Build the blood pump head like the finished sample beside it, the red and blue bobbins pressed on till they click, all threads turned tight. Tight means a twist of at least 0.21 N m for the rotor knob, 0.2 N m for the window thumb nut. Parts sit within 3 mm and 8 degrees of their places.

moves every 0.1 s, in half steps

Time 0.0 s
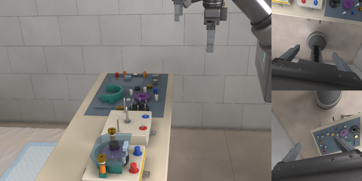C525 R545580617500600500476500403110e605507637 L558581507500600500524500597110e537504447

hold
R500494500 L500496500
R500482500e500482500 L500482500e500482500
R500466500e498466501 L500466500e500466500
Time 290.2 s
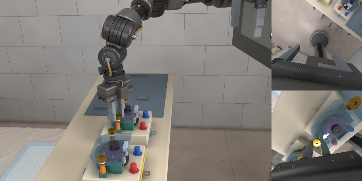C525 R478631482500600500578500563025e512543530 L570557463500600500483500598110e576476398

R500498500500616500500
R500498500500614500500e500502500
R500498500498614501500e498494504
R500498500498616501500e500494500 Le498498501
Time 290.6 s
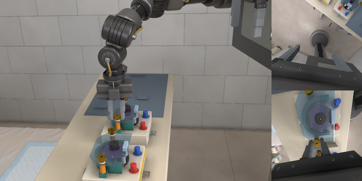C525 R478631482500600500599500485025e512544530 L570557463500600500483500598110e576477397

R500498500500616500500e497498500
R500498500500616500500e497502500
R500498500500614500500e500502500
R500498500498614501500e498500504
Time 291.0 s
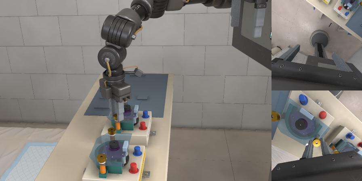C525 R478631482500600500555500417025e512544530 L570557463500600500483500599110e576477397

R500498500498616501500 Le502502499
R500498500500608500510e502514499
R500498500500570500506
hold
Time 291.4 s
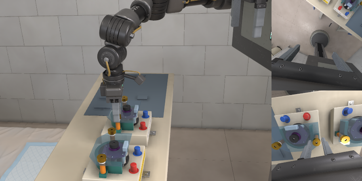C525 R478631482500600500496500400035e512546530 L570557463500600500483500599110e576477397

hold
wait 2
R500500500500500500500
hold
hold
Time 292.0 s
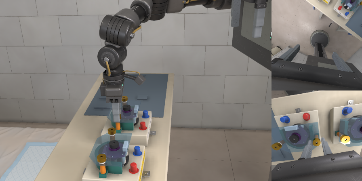C525 R478631482500600500496500400031e512546530 L570557463500600500483500599110e576477397

R500500500500456500500
R500500500500410500500
R501500502500390500500
R501500502500388500500e503470500
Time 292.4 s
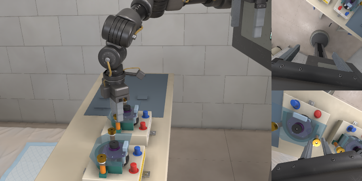C525 R478631482500600500554500416031e512544530 L570557463500600500483500599110e576477397

R500498500500388500500 Le500498500
R500498500502388499500
R500498500500388500500
R501502502500388500500e502494499
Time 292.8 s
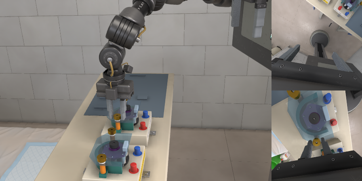C525 R478631482500600500598500482031e513537529 L570557463500600500483500599110e576477397

R498500501500390500500e500502500
R500500500500390500500e500502500
R500500500500390500500e500498500
R500500500500388500500e500500500
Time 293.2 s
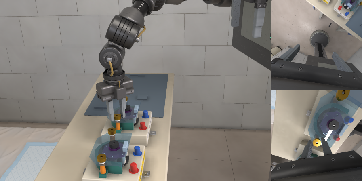C525 R478631482500600500581500558031e513537529 L570557463500600500483500599110e576477397

R500500500500390500500e500500500
R500500500501390502500e500500500
R500498500501388502500e500498500
R501500502500390500500e500500500
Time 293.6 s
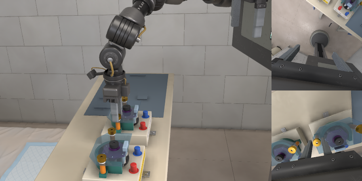C525 R478631482499600500514500599031e513537529 L570557463500600500483500599110e576477397

R501500502500390500500e500502500
R500500500500388500500e500500500
R500500500500390500500e500502500
R500498500500390500500e500500500
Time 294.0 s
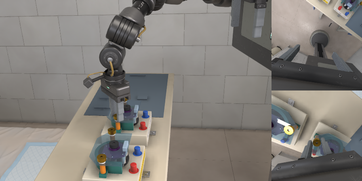C525 R478631482499600500438500578031e513537529 L570557463500600500483500599110e576477397

R500500500502390499500e498504501
R500500500500390500500
R500500500500388500500e500500500
R501498502500390500500e500502500
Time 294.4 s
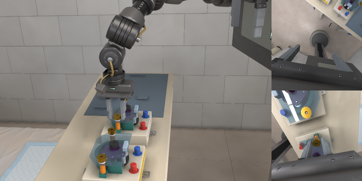C525 R478631482499600500402499519031e513537529 L570557463500600500483500599110e576477397

R501500502502390499500e500502500
R500500500500396500500e500502500
R500500500500432500500
R500500500
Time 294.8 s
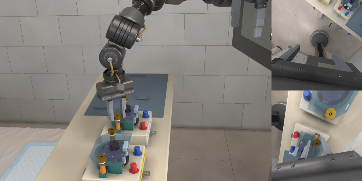C525 R478631482500600500412500452031e513537530 L570557463500600500483500599110e576477397

hold
R500498500500500500469
hold
hold
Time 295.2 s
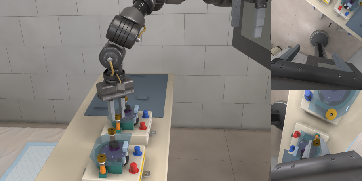C525 R478631482500600500413500452024e513537529 L570557463500600500483500599110e576477397

hold
hold
hold
R500500500500546500500
R500500500500592500500
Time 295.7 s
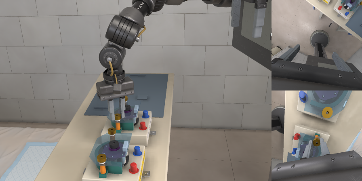C525 R478631482500600500404500472023e513538529 L570557463500600500483500599110e576477397

R500500500500612500500
R500500500498614501500
R500500500498616501500
R500500500500614500500e496508501
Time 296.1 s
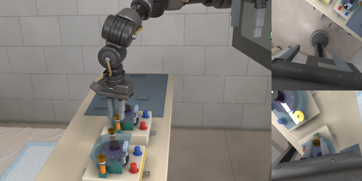C525 R478631482500600500414500552023e512543530 L570557463500600500483500599110e576477397

R500500500500614500500
R500500500500614500500e497500500
R500500500500614500500e500496500
R500500500500612500500e502496499
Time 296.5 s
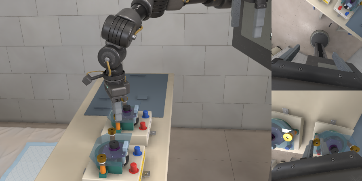C525 R478631482500600500479500598023e512543530 L570557463500600500483500599110e576477397

R500500500500614500500e498496501
R500500500498616501500
R500500500501612502500e497500500
R500500500500612500500e497498500
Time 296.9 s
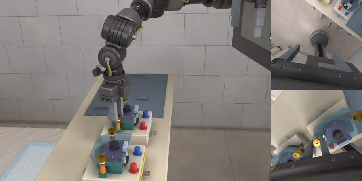C525 R478631482500600500550500587023e512544530 L570557463500600500483500599110e577477397

R500500500500614500500e497496500
R500500500500614500500e502500499
R500500500498614501500e498500501
R500500500498614501500e498502501 Le497500500
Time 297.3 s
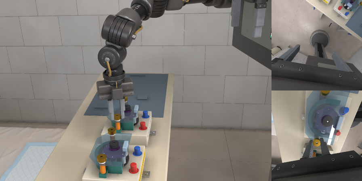C525 R478631482500600500599500512023e512544530 L570557463500600500483500598110e576477397

R500500500500616500500e502502499
R500500500500614500500e500498500
R500500500500616500500e498496501
R500500500500606500500
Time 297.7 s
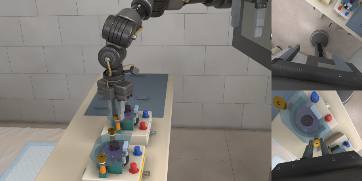C525 R478631482500600500577500436023e512543530 L570557463500600500483500599110e576477397

R500500500500568500500
R500500500500528500500
hold
hold
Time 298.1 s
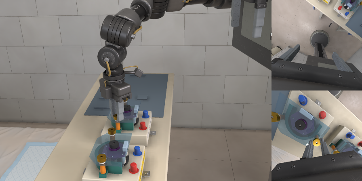C525 R478631482500600500563500422023e512545530 L570557463500600500483500599110e576477397

R500500500500504500510
hold
hold
hold
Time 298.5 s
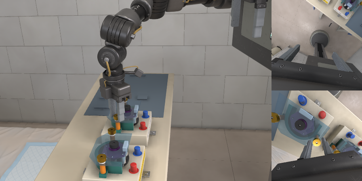C525 R478631482500600500562500421033e512545530 L570557463500600500483500599110e576477397

R500496500e500490500
R500484500e498474504
R503466500e501462504
R507446505e498450517
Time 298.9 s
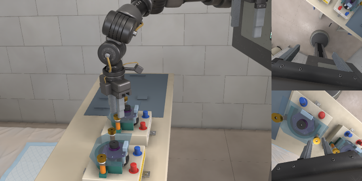C525 R479626482500600500561500421033e512540531 L570557463500600500483500599110e576477397

R517436512e497438528
R541444529e487440558
R563454544500500500500e485438578
R572460555e487442584
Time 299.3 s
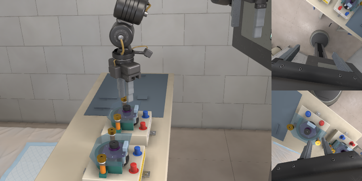C525 R488615489499600500561501421033e510528541 L570557463500600500483500599110e576477397

R575464556e493454575
R566472548e494472561
R553478537e498478545
R537484524e500486528
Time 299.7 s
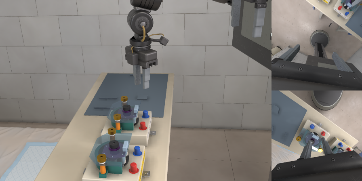C525 R501609499499600500561500421033e509520555 L570557463500600500483500599110e576477397

R522490515
R511496507
R502498503
hold
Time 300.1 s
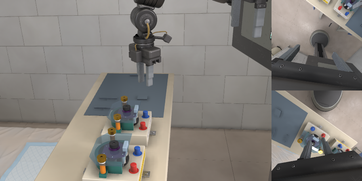C525 R503608500500600500561500421033e509519557 L570557463500600500483500599110e576477397

hold
hold
hold
hold
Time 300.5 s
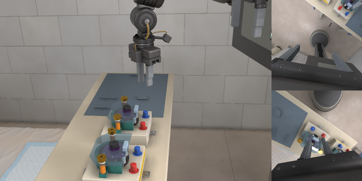C525 R503608500500600500561500421033e509519557 L570557463500600500483500599110e576477397

hold
hold
hold
hold
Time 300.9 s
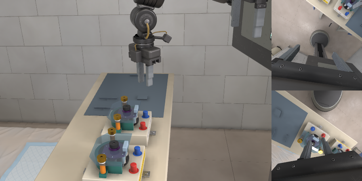C525 R503608500500600500561500421033e509519557 L570557463500600500483500599110e576477397

done
